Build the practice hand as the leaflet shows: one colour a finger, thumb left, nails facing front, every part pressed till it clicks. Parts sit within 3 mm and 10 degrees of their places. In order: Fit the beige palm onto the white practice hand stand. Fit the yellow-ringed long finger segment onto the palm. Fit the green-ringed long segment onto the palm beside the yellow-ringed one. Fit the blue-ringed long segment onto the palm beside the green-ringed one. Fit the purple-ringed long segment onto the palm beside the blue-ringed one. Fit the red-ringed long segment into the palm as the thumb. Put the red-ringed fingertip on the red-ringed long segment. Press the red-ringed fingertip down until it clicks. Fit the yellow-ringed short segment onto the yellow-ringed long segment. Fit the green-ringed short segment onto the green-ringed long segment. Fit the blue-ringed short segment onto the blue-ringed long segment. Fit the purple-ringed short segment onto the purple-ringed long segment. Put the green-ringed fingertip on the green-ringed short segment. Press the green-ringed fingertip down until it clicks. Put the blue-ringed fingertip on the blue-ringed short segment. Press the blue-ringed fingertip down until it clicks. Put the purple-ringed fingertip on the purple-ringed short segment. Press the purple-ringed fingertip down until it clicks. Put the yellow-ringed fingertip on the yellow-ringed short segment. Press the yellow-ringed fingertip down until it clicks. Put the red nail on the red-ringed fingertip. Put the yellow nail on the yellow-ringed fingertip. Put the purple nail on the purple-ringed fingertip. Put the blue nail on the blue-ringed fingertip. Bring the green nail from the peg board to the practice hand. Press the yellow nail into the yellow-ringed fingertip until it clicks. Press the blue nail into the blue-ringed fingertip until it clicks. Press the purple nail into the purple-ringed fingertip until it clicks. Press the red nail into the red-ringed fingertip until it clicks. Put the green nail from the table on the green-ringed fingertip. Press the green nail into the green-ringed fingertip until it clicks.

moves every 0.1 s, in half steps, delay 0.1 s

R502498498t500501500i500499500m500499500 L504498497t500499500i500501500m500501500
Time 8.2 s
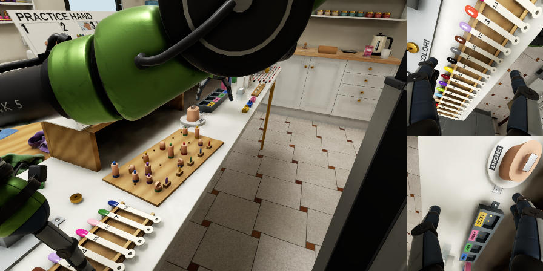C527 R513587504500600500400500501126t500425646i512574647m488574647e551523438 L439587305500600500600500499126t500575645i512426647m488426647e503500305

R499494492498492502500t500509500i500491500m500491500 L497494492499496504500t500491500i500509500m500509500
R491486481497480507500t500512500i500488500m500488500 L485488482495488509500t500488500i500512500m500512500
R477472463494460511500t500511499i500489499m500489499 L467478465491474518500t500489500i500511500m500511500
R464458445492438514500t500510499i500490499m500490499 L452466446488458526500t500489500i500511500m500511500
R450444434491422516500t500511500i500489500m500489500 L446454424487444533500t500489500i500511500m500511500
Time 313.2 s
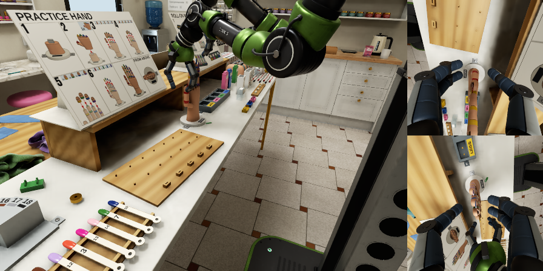C527 R494538494500600499586500448045t500469646i512531647m488531647e583523466 L480564462500600500408500539045t500532646i512470646m488470646e547521386

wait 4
R502500499
hold
hold
R502514496502500499500
R502532496
R504558495
R502578496
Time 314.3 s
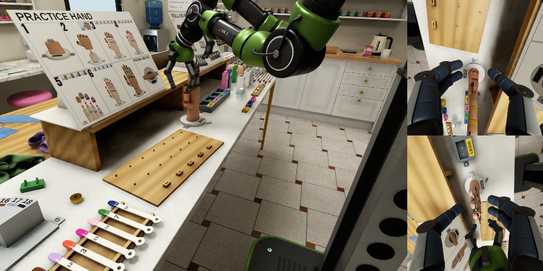C527 R494543494500600500585500448045t500469646i512531647m488531647e585523465 L480564462500600500408500539045t500532646i512470646m488470646e547521386

R502594496
R501596497501500502500
R503582498
R503562498
R503542498
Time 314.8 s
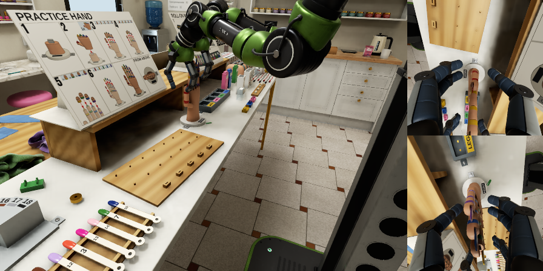C527 R494560494500600500585500448045t500469646i512531647m488531647e590525464 L480564462500600500408500539045t500532646i512470646m488470646e547521386

R502530499
R502520499
R502514499
R502510499
R503510498
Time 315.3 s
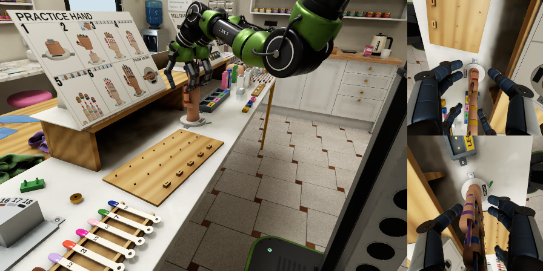C527 R494566494499600500585501448045t500469646i512531647m488531647e592525463 L480564462500600500408500539045t500532646i512470646m488470646e547521386

R503512498
R505514497
R504516499
R506518498
R504518499
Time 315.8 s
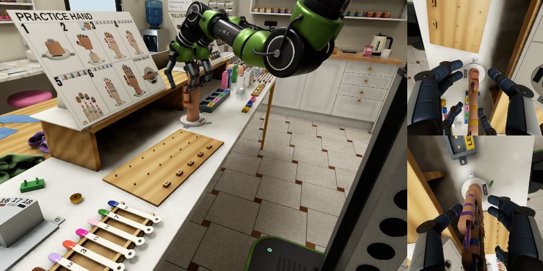C527 R494567494499600500585501448045t500469646i512531647m488531647e592525463 L480564462500600500408500539045t500532646i512470646m488470646e547520386

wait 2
R504510499
R504504499
R502496499
R503490501
R507486510502502499500
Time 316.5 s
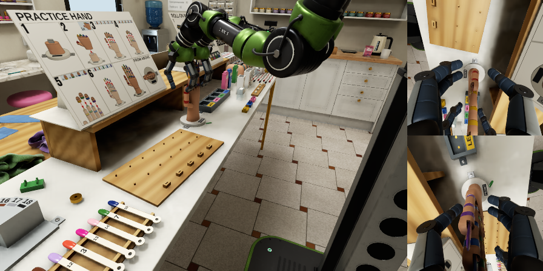C527 R494566494499600500585501448045t500469646i512531647m488531647e592525463 L480564462500600500408500539045t500532646i512470646m488470646e547521386

R513486520502504499500
R515494526500506500500
R514504524500506500500 L503500498
R509514518 L505510504
R506522508 L507524510
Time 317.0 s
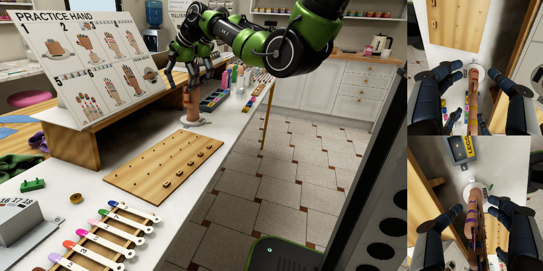C527 R496565498500600500584500446045t500469646i512531647m488531647e592525464 L480564462500600500408500539045t500532646i512470646m488470646e547521386

R503524501 L510542519
R502524496 L513558527
R502518496 L515566531
R503514498 L515564531500502500500
R502512499 L514550524
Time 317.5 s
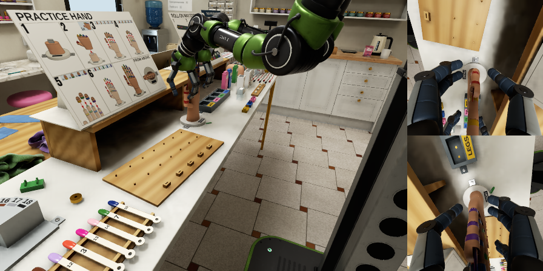C527 R496570499500600500584500445045t500469646i512531647m488531647e593526464 L482575468500600500408500539045t500532646i512470646m488470646e547519390

R502510499 L511534517
R503512498 L504518507
R503514498
R505516497
R505518497
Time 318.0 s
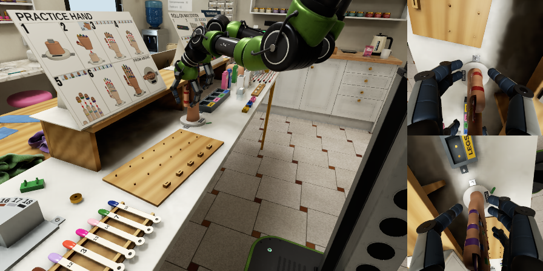C527 R496571499499600501584501445045t500469646i512531647m488531647e593526464 L484581471500600500408500540045t500532646i512470646m488470646e546519391

hold
hold
R504516499
hold
hold
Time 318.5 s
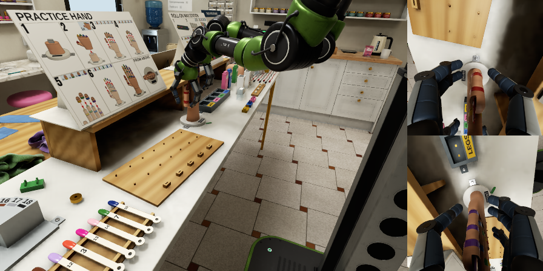C527 R496572499498600500584501445045t500469646i512531647m488531647e594526464 L484581470500600500408500540045t500532646i512470646m488470646e546519391

hold
hold
L501500502
L499500503
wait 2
L500500500
hold
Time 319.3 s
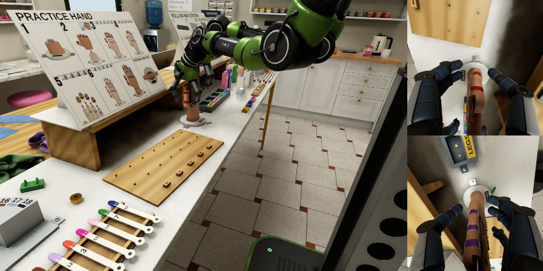C527 R496572499498600500584502445045t500469646i512531647m488531647e594526464 L484581471500600500408500540045t500532646i512470646m488470646e546518392

hold
L502510499
L501520497
L501526497501498502500
L501522497
L502518499
L502514499
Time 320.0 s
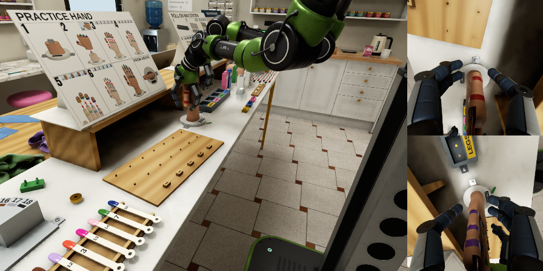C527 R496572499498600500584502445045t500469646i512531647m488531647e594526464 L484585471500600500408500539045t500532646i512470646m488470646e546518392

L502512499
L502510499
L502510499
L501514497
L501516497
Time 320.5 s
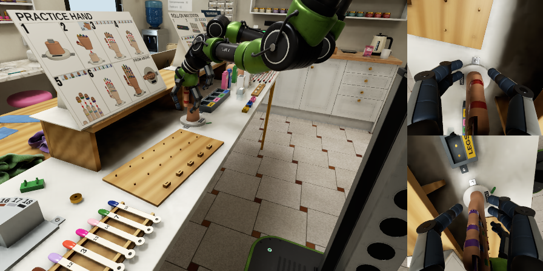C527 R496572499498600500584502445045t500469646i512531647m488531647e594526464 L484587471499600501408499539045t500532646i512470646m488470646e546518392

L502518496
hold
hold
L502508496
L502502496
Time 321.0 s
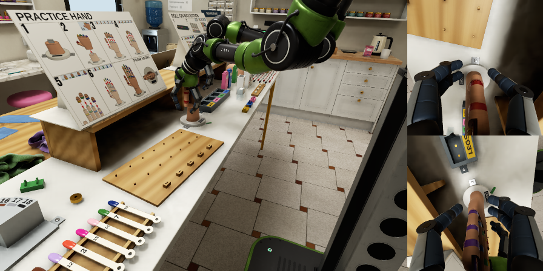C527 R496572499499600500583501445045t500469646i512531647m488531647e593526464 L484587471499600501408499539045t500532646i512470646m488470646e546518392

R503510498 L501494497
R503502498 L498488497
R503496498 L494480487
R503488501 L491470472
R508480509502504499500 L484460443
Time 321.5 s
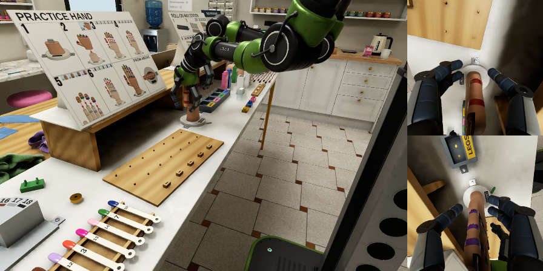C527 R496571499500600500584501445045t500469646i512531647m488531647e593526464 L483584469500600500408500539045t500532646i512470646m488470646e547519390

R513474520500510500500 L480448420
R525474538502528503500 L488432402500498500500
R536482551505546511500i500499500m500499500 L501418401
R538508532509566525500t500505499i500496499m500496499 L515408404499496498500
R536534500511578538500t500502500i500497500m500497500 L521404409499494498500
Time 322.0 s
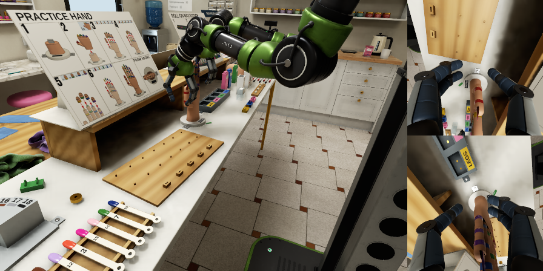C527 R501567507494600503567507426043t500470645i512530647m488530647e597526464 L481569450499600501407499538045t500532646i512470646m488470646e552524377

R531554470512584550500t500507499i500495499m500495499 L525402411499494498500
R527562453509584557500t500500501i500500501m500500501 L524404410500494500500
R523566448505582562500t500499500i500501500m500501500 L523408412
R522568447498580566500 L519416420497496499500
R520568451491574566500 L515434440497496499500
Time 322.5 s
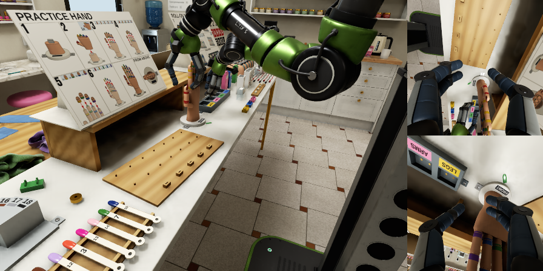C527 R506579500465591520511525404039t500472645i512528647m488528647e612528458 L485550432499600501406499535045t500532646i512470646m488470646e558527368

R521564455487566564500 L511454459
R516556466488552554500 L507474478
R514550474490538540500
R508544483493522526500
R505542489496512515500
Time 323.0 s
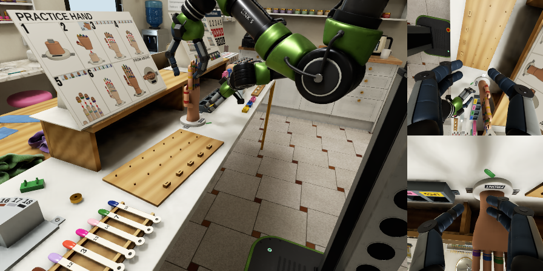C527 R509592492442574534462511408040t500471645i512528646m488528646e618528458 L487542425500600500406499533045t500532646i512470646m488470646e559527366

R501540494
R501540497
R502536499
R503532501
R503520501
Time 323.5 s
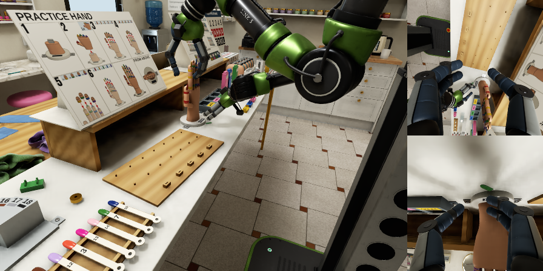C527 R509601491439572534458508409040t500471645i512528646m488528646e615528458 L487542425500600500406500533045t500532646i512470646m488470646e559527366

R502508499
hold
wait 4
L503500498
hold
hold
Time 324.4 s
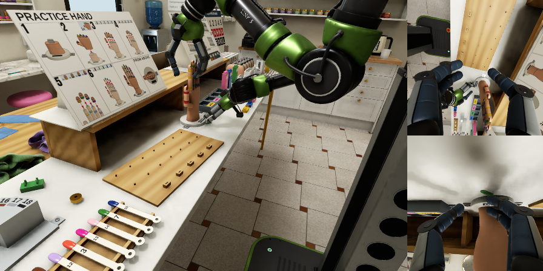C527 R509603491439572534458508409040t500471645i512528646m488528646e614528458 L487543425500600500406500533045t500532646i512470646m488470646e559527366

hold
R502500499
R502502499
hold
hold
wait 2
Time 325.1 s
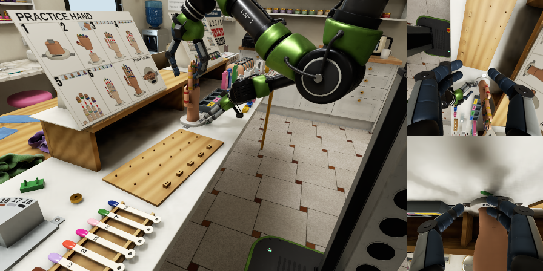C527 R509603491439572534458508409040t500471645i512528646m488528646e614528458 L487543425500600500406500533045t500532646i512470646m488470646e559527366

R502500499
hold
hold
hold
R503500501
R503502501
hold
hold
R502500499
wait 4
Ri500500501
R504500499
R509500499
R513500498
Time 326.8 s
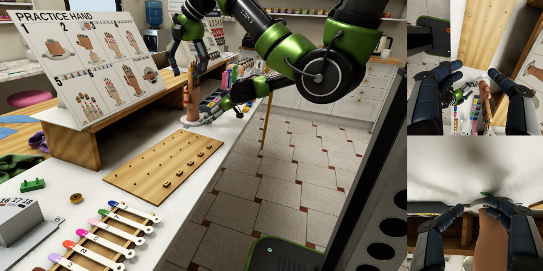C527 R510603491439572534458508409040t500471645i512528647m488528646e614528458 L487543425500600500406500533045t500532646i512470646m488470646e559527366

R516500499
R517500501
R517500501
R517500501
R516500499
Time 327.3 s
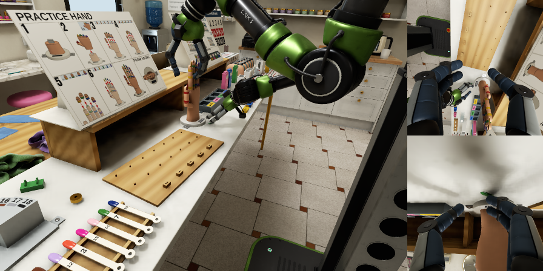C527 R513603491439572534458508409040t500471645i512528647m488528646e617528458 L487543425500600500406500533045t500532646i512470646m488470646e559527366

R516500499
R516500499
R516500499
R516500499i500501499
R514500500
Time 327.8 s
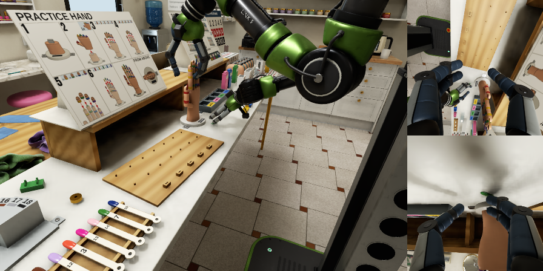C527 R516603491439572534458508409040t500471645i512528647m488528646e620528458 L487543425500600500406500533045t500532646i512470646m488470646e559527366

hold
hold
hold
hold
R502488499i500500501
R503476498
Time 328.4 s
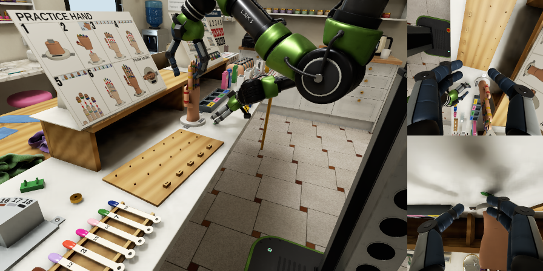C527 R517603491439572534458508409040t500471645i512529646m488528646e621528458 L487543425500600500406500533045t500532646i512470646m488470646e559527366

R508464494
R518458491i500499500
R523452487
R528448484
R524452486
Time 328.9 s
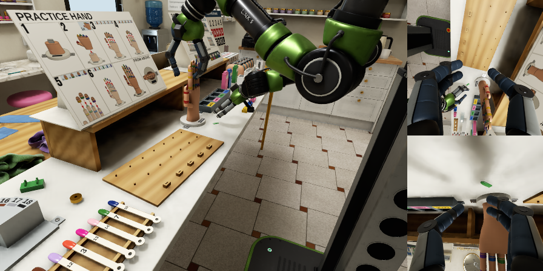C527 R520594489439572534458508409040t500471645i512528647m488528646e628527459 L487543425500600500406500533045t500532646i512470646m488470646e559527366

R521460488
R513476494 L502498499
R507488496
hold
hold
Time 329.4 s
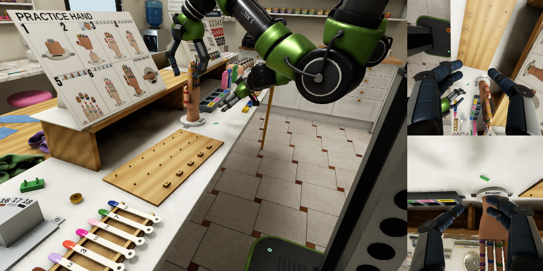C527 R523589488440572534458508409040t500471645i512528647m488528646e632526459 L487542425500600500406500533045t500532646i512470646m488470646e559527366

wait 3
R494504499497496488500t500508500i500495500m500492500
R486510497493492471500t500510500m500490500
R471520496485482448500t500504500i500495500m500495500
R460530493480474430500t500504500i500495500m500495500
R451534494474468421500i500495500
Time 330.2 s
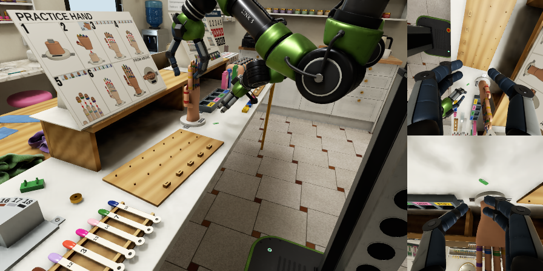C527 R520592487453584526467511406026t500479645i512523647m488521646e621528458 L487542425500600500406500533045t500532646i512470646m488470646e559527366

R453534495472468425500i500498499m500498499
R463524495475472440500t500508497i500494498m500494498
R476516497480480458500t500502500i500498500m500498500
R489506498489488476500t500506498i500494499m500495499
Rt500496502i500501501m500502501
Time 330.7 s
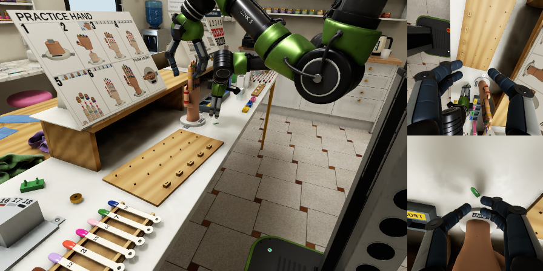C527 R512598486494600504490503401015t500485644i512517646m488516646e598527459 L487543425500600500406500533045t500532646i512470646m488470646e559527366

Rm500503501
hold
hold
hold
hold
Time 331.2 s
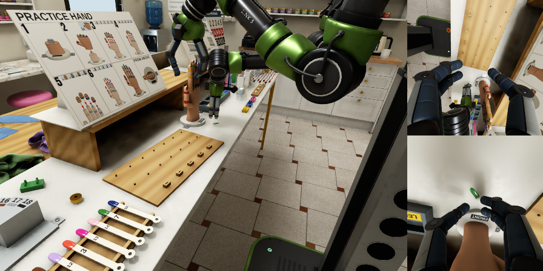C527 R512598486497600503492503400019t500481646i512518646m488518646e597526459 L487542425500600500406500533045t500532646i512470646m488470646e559527366

R502500499
R502500499
hold
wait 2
Rt500492503i500508503m500508503
Rt500477504i500523504m500523504
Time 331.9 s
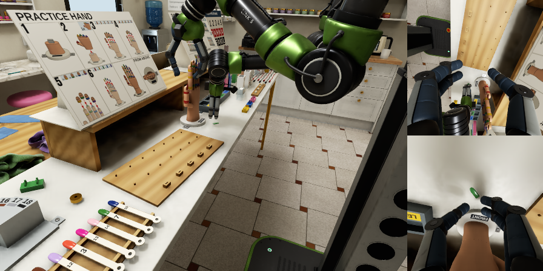C527 R512599486497600503492503400023t500479647i512520647m488520647e597526459 L487542425500600500406500533045t500532646i512470646m488470646e559527366

Rt500459503i500541503m500541503
Rt500457498i500540499m500542498
Ri500530496m500530496
Rt500482495i500519495m500519495
hold
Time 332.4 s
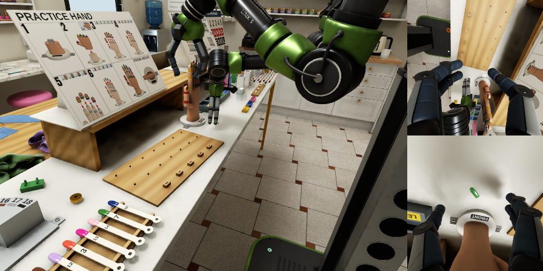C527 R512599486497600503492503400122t500429647i512569648m488569648e597526459 L487542425500600500406500533045t500532646i512470646m488470646e559527366

Rm500505499
Rt500504500i500496500m500496500
Rt500512500i500488500m500487500
Rt500512500i500488500
Rt500511499i500489499m500489499
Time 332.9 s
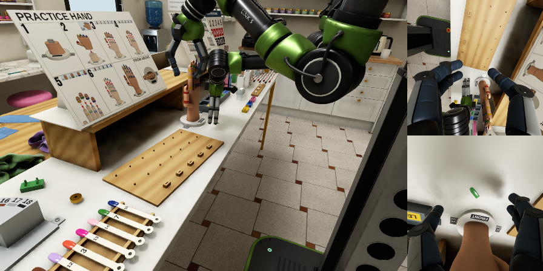C527 R512599486497600503492503400109t500436646i512562647m488562647e597526459 L487542425500600500406500533045t500532646i512470646m488470646e559527366

Rt500511500i500489500m500489500
Rt500512500i500488500m500488500
Rt500512500i500488500m500488500
Rt500512496i500488495m500488495
Rt500512491i500488490m500488490
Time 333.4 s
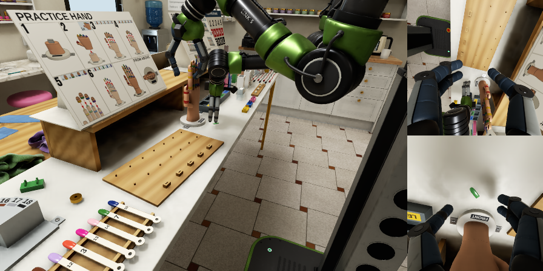C527 R512599486497600503492503400078t500452645i512547646m488547646e597526459 L487542425500600500406500533045t500532646i512470646m488470646e559527366

Rt500513485i500487485m500487485
Rt500512488i500489489m500489489
Rt500511493i500490494m500490494
Rt500510497i500490498m500490498
Rt500508499m500489499
